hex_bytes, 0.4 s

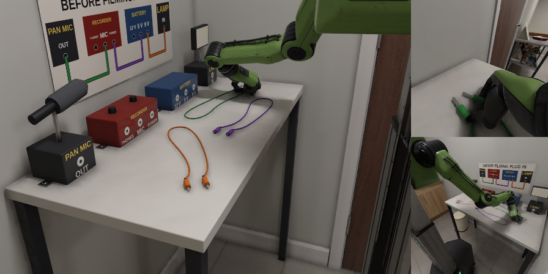R 143 423 1328, 4 88 47, 100 0 -7, 1, tips 19 34 105, 19 58 106, 6 44 66, -10 41 58. Base. Camera 419, -1 41 91, 100 2 0

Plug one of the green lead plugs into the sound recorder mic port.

84C738651875866778FFF7F77DC8187FE81282180180D7E580080D7E7800800800
